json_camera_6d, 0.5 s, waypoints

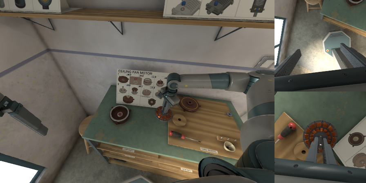R 195 130 732, 1 71 70, -42 -63 65, 14. L -359 137 309, 0 71 70, 96 -20 21, 128. Base. Camera 1592, 0 -71 -70
{"right": {"position": [0.195, 0.130, 0.732], "rotation": [-0.905, 0.302, -0.299, -0.424, -0.634, 0.646], "gripper": 0.014}, "left": {"position": [-0.359, 0.137, 0.309], "rotation": [-0.293, -0.672, 0.680, 0.956, -0.204, 0.210], "gripper": 0.128}, "base": [0.000, 0.000, 0.000]}

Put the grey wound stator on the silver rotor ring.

{"right": {"position": [-0.016, 0.108, 0.744], "rotation": [-0.905, 0.299, -0.304, -0.426, -0.638, 0.641], "gripper": 0.000}, "left": {"position": [-0.360, 0.138, 0.308], "rotation": [-0.293, -0.674, 0.678, 0.956, -0.205, 0.209], "gripper": 0.128}, "base": [0.000, 0.000, 0.000]}
